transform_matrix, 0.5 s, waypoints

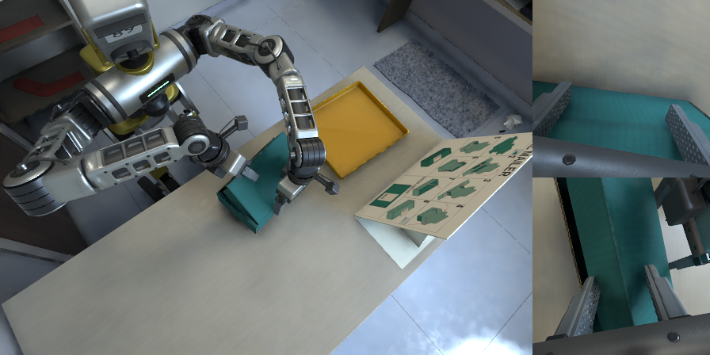R 464 -11 148, 35 35 -87, 93 1 38, 49. L 581 41 65, 5 -17 -98, 1 -98 17, 100. Base. Camera 685 -224 854, -23 31 -92, 73 68 5
right matrix: -0.143 0.927 0.347 0.464 0.936 0.013 0.351 -0.011 0.321 0.375 -0.870 0.148; gripper: 0.049
left matrix: 0.999 0.005 0.050 0.581 0.014 -0.985 -0.173 0.041 0.048 0.174 -0.984 0.065; gripper: 0.100
base: 0.000 0.000 0.000

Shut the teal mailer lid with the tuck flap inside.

right matrix: -0.149 0.922 0.357 0.459 0.937 0.016 0.350 -0.011 0.317 0.386 -0.866 0.119
left matrix: 0.999 0.007 0.050 0.581 0.016 -0.985 -0.173 0.041 0.048 0.174 -0.984 0.065
